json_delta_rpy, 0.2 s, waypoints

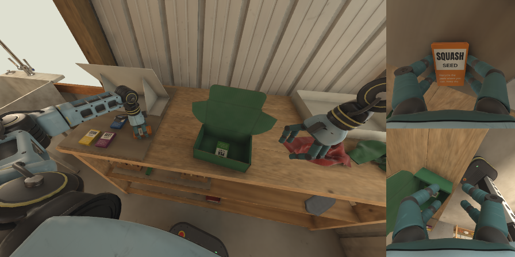R 464 -181 1044, -2 25 -97, -84 -53 -13, 40, tips 18 -28 131, 19 28 131, -19 28 131, -19 -28 131. L 438 445 879, 0 0 -100, 75 66 0, 53, tips 19 34 131, 19 -35 131, -19 -35 131, -19 34 131. Base. Head 22 48. Camera 126 30 1397, 62 25 -74, 38 -93 0

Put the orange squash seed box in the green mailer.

{"right": {"position": {"x": 0.5, "y": 0.8, "z": 0.0}, "thumb": {"thumb_x": 0.0, "thumb_y": -0.1, "thumb_z": 0.0}, "index": {"index_x": 0.0, "index_y": 0.4, "index_z": -0.1}, "middle": {"middle_x": 0.0, "middle_y": 0.4, "middle_z": -0.1}, "ring": {"ring_x": 0.0, "ring_y": -0.1, "ring_z": -0.1}}, "left": {"position": {"x": 0.4, "y": 1.0, "z": 45.2}, "rotation": {"roll": 0.1, "pitch": -0.1, "yaw": 0.0}, "grip": 0.34, "thumb": {"thumb_x": 0.0, "thumb_y": -6.9, "thumb_z": -0.8}, "index": {"index_x": 0.0, "index_y": 13.2, "index_z": -1.9}, "middle": {"middle_x": 0.0, "middle_y": 12.5, "middle_z": -1.8}, "ring": {"ring_x": 0.0, "ring_y": -12.1, "ring_z": -1.8}}, "head": {"pan": -0.1, "tilt": 0.0}}
